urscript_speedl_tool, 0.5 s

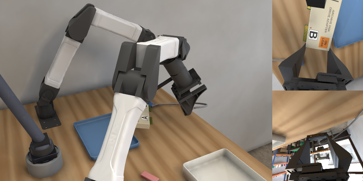R 163 499 859, 52 85 8, -13 -2 99, 57. L 2 513 940, -10 93 -35, -99 -11 0, 69. Camera 1379, -1 45 89, 100 2 0

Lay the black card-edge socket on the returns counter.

speedl(in_tool([0.080, 0.000, 0.079, 0.03, 0.24, -0.06]), a=5) # right
rq_move(95) # right
speedl(in_tool([0.066, 0.177, 0.045, 0.31, -0.02, -0.40]), a=5) # left
rq_move(54) # left
